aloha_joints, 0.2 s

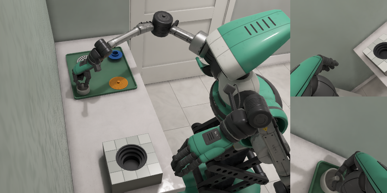R joints 120 45 -104 80 -106 64 -130, 691 -251 43, 0 1 -100, 99 -17 0, 0, tips 15 37 124, 16 59 125, 6 44 73, -9 40 64, -21 39 58. L joints 151 78 -78 99 96 -111 22, 400 397 325, 0 0 -100, -100 0 0, 96, tips 15 12 123, 21 -106 124, 4 -106 125, -13 -107 122, -28 -104 102. Torso joints 160. Base. Camera 648 807 1014, -16 -69 -71, -98 19 4
[2.636, 1.359, -1.370, 1.725, 1.672, -1.939, 0.389, 1.00, 0.015, 0.012, 0.123, 0.021, -0.106, 0.124, 0.004, -0.106, 0.125, -0.013, -0.107, 0.122, -0.028, -0.104, 0.102, 2.089, 0.789, -1.809, 1.402, -1.842, 1.113, -2.270, 0.00, 0.015, 0.037, 0.124, 0.016, 0.059, 0.125, 0.006, 0.044, 0.073, -0.009, 0.040, 0.064, -0.021, 0.039, 0.058, 0.160, 0.000, 0.000, 0.000]

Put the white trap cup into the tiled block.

[2.636, 1.359, -1.370, 1.725, 1.672, -1.939, 0.389, 1.00, 0.015, 0.012, 0.123, 0.021, -0.106, 0.124, 0.004, -0.106, 0.125, -0.013, -0.107, 0.122, -0.028, -0.104, 0.102, 2.090, 0.789, -1.809, 1.402, -1.842, 1.113, -2.270, 0.01, 0.016, 0.047, 0.120, 0.018, 0.050, 0.122, 0.006, 0.044, 0.070, -0.009, 0.041, 0.061, -0.020, 0.039, 0.056, 0.160, 0.000, 0.000, 0.000]
